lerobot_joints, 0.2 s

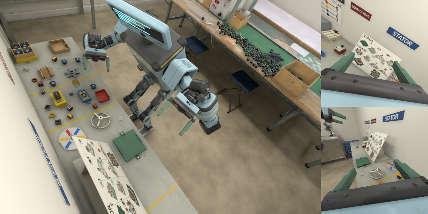R joints 68 34 -21 141 -115 62 -1, 441 -60 245, 45 87 -20, 89 -42 17, 110. L joints 50 73 41 133 65 -93 -132, 426 478 388, 93 17 -32, 25 -94 22, 110. Torso joints 335. Base. Camera 797 609 968, -53 -29 -79, -71 66 23
{"right_j1.pos": 67.9, "right_j2.pos": 33.7, "right_j3.pos": -21.0, "right_j4.pos": 140.9, "right_j5.pos": -114.6, "right_j6.pos": 62.4, "right_j7.pos": -1.3, "right_grip.pos": 100, "left_j1.pos": 49.9, "left_j2.pos": 73.1, "left_j3.pos": 41.1, "left_j4.pos": 133.2, "left_j5.pos": 65.4, "left_j6.pos": -92.7, "left_j7.pos": -132.3, "left_grip.pos": 100, "t1.pos": 335.0, "forward.pos": 0.0, "left.pos": 0.0, "turn_left.pos": 0.0}

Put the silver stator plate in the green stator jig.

{"right_j1.pos": 67.9, "right_j2.pos": 33.6, "right_j3.pos": -21.1, "right_j4.pos": 140.9, "right_j5.pos": -114.6, "right_j6.pos": 62.4, "right_j7.pos": -1.3, "right_grip.pos": 100, "left_j1.pos": 49.9, "left_j2.pos": 73.0, "left_j3.pos": 41.1, "left_j4.pos": 133.2, "left_j5.pos": 65.4, "left_j6.pos": -92.7, "left_j7.pos": -132.4, "left_grip.pos": 100, "t1.pos": 335.0, "forward.pos": 0.9, "left.pos": 5.0, "turn_left.pos": 0.2}
